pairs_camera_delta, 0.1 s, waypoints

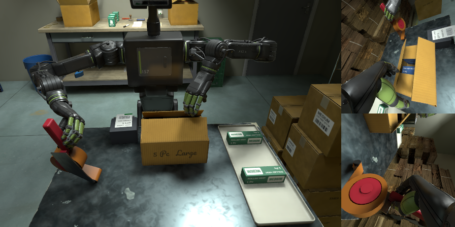R -331 99 744, -11 92 -37, 99 7 -12, 16, tips 16 28 125, 20 60 126, 4 59 125, -13 57 121, -27 55 109. L 100 -32 918, 10 78 61, 72 -48 50, 84, tips 15 3 125, 21 -96 125, 4 -97 125, -12 -97 122, -28 -97 106. Base. Camera 680, 0 -85 -53

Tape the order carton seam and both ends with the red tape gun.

R: position x=-6 y=-68 z=+8 rotation rx=-13.1 ry=-15.1 rz=+1.1 grip=-14 thumb thumb_x=+0 thumb_y=+33 thumb_z=-13 index index_x=-1 index_y=-20 index_z=-8 middle middle_x=+0 middle_y=-5 middle_z=-2 ring ring_x=+0 ring_y=-1 ring_z=+0 little little_x=+0 little_y=+0 little_z=+0 | L: position x=+1 y=+1 z=+0 rotation rx=+0.0 ry=+0.0 rz=+0.1 grip=-1 thumb thumb_x=+0 thumb_y=+0 thumb_z=+1 index index_x=+0 index_y=+1 index_z=+0 middle middle_x=+0 middle_y=+1 middle_z=+0 ring ring_x=+0 ring_y=+0 ring_z=+0 little little_x=+0 little_y=+0 little_z=+0 | base forward=+0 left=+0 turn_left=+0.0
